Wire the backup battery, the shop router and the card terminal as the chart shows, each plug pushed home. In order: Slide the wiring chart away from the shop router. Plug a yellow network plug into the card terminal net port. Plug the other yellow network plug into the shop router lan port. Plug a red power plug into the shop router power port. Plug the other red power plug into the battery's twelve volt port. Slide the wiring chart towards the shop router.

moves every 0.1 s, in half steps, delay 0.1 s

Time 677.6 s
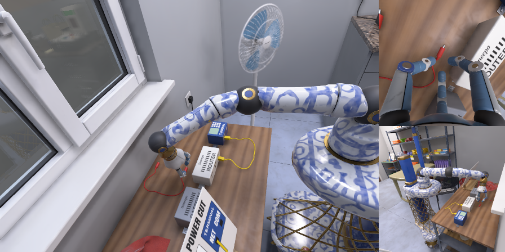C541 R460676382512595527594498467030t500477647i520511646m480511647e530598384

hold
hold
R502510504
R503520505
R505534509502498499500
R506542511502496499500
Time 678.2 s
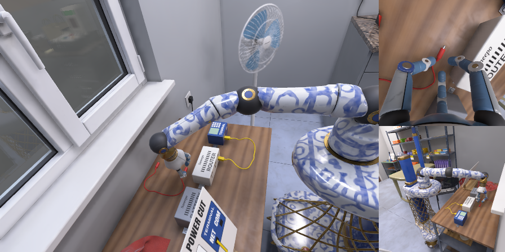C541 R461678382512595528594498467030t500477647i520511646m480511647e530599384

R505538509500496500500
R504526507t500503500i498499500m502499500
R502516504t500506500i496498500m504498500
R501510502i496498500m504498500
R500506500t500506500i496498500m504498500
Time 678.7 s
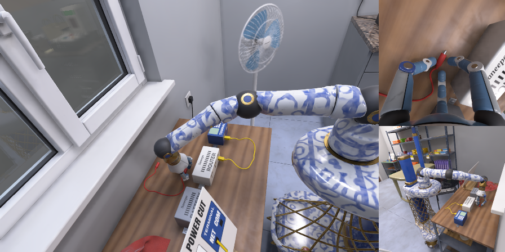C541 R461687385511595528595498469024t500481647i517510647m482510647e530604385

R500506500t500506500i496498500m504497500
R500508500t500501500i496498500m504498500
R501510502i500499500m503498501
R501510502t500509496i492494496m506496497
R501510502t500523487i476485483m519487486
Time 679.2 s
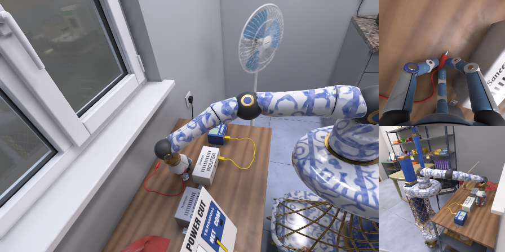C541 R461688384511595528595498469014t500484647i513508647m490507646e530604384

R501512502t500534477i465478467m530480471
Rt500534475i466477464m532478466
R502510499i470476466
Rm530478468
Rt500532477
